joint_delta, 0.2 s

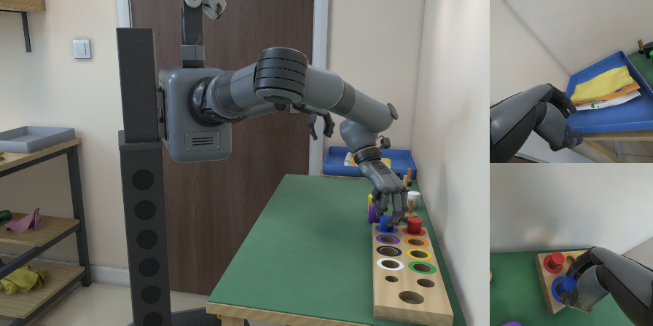R joints 72 104 -86 119 -117 85 -62, 428 -430 817, 0 0 -100, 16 -99 0, 26, tips 17 24 124, 25 69 125, 6 66 125, -14 43 56. L joints 17 58 -20 128 32 -74 46, 571 244 876, 17 -1 -99, -99 4 -17, 37, tips 17 -20 124, 26 -73 125, 6 -73 125, -15 -73 121. Torso joints 529. Base. Camera -157 -1297 1220, 26 93 -26, 96 -27 -1

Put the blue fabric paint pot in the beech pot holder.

R500499500499500500500485t501506499i500498500m500495498r500500500 L500500500500500500500501t500500500i500500500m500500500r500500500 B500500500
